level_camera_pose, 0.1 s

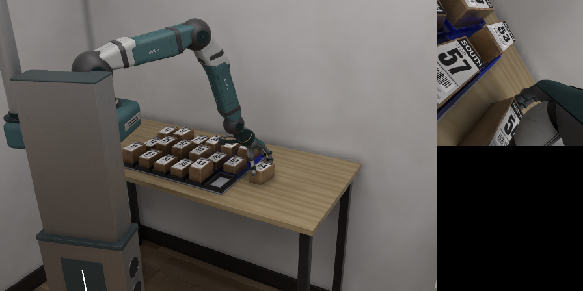R 139 798 1585, 23 95 -20, 59 3 81, 94, tips 14 -9 124, 20 100 125, 4 99 125. Base. Camera 851, -1 40 91, 100 3 0
R535700646523595480559503581094t500500500i500500500m500500500 B500500500

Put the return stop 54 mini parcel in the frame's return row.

R534701646533592477549504587079t499517503i501487502m500496500
